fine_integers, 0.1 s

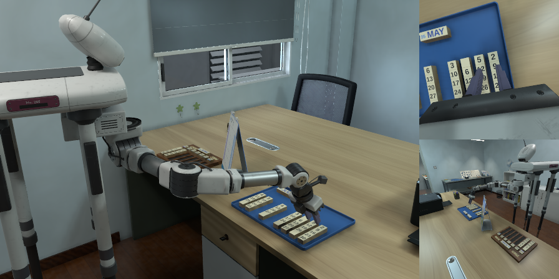R 822 -349 819, 45 12 -89, 26 -97 0, 29. Base. Camera 64 -1351 1558, 33 88 -34, 93 -36 -3
82176,-34887,81926,-29614,-3889,-7296,2903,0,0,0

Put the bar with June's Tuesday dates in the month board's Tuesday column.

82828,-36007,80423,-29632,-3914,-7394,2903,1,6,0
